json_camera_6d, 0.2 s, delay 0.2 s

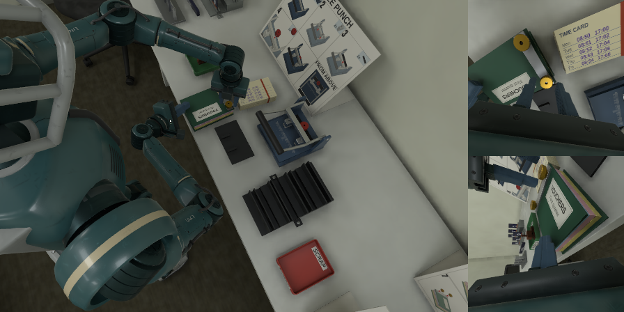R -164 -171 1020, 51 -55 66, 11 80 59, 0. L -18 -185 1013, -6 37 93, 97 25 -3, 37. Base. Camera 1745, 5 -38 -93
{"right": {"position": [-0.164, -0.171, 1.020], "rotation": [0.851, 0.230, -0.472, 0.108, 0.802, 0.587], "gripper": 0.000}, "left": {"position": [-0.018, -0.185, 1.013], "rotation": [0.244, -0.896, 0.370, 0.968, 0.250, -0.032], "gripper": 0.037}, "base": [0.000, 0.000, 0.000]}

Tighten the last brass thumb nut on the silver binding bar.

{"right": {"position": [-0.163, -0.168, 1.024], "rotation": [0.851, 0.226, -0.474, 0.105, 0.811, 0.576], "gripper": 0.000}, "left": {"position": [-0.018, -0.179, 1.027], "rotation": [0.235, -0.900, 0.368, 0.970, 0.239, -0.035], "gripper": 0.000}, "base": [0.000, 0.000, 0.000]}
